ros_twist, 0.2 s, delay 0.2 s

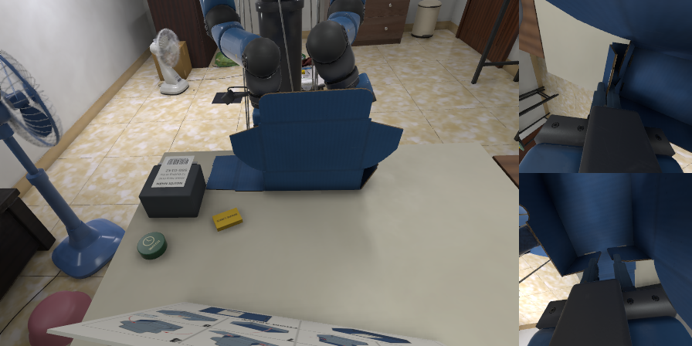R 506 -42 881, 1 1 -100, 100 -8 1, 30. L 514 179 925, 2 43 -90, -4 -90 -43, 7. Base. Camera 1109 -8 1323, -75 -8 -65, -4 100 -8

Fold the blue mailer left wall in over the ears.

right_twist: {linear: {x: 0.000, y: 0.000, z: 0.000}, angular: {x: 0.00, y: 0.00, z: 0.00}}
right_gripper: {position: 0.033}
left_twist: {linear: {x: -0.004, y: 0.000, z: 0.002}, angular: {x: 0.00, y: 0.00, z: 0.00}}
left_gripper: {position: 0.020}
cmd_vel: {linear: {x: 0.000, y: 0.000}, angular: {z: 0.00}}
